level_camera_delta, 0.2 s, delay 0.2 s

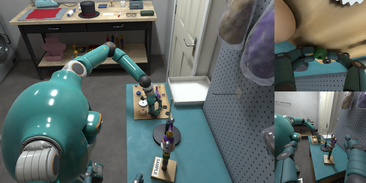R -72 523 254, 26 7 96, 96 -13 -25, 126, tips 0 -75 146, 12 74 147, -12 74 147. L 124 920 859, 36 90 -22, 51 0 86, 28, tips 0 24 128, 12 -22 130, -12 -20 129. Base. Camera 934, -1 65 76, 100 1 0

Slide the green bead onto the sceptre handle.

R500500500 L501482501500500500484t500496500i500505499m500503500 B500500500
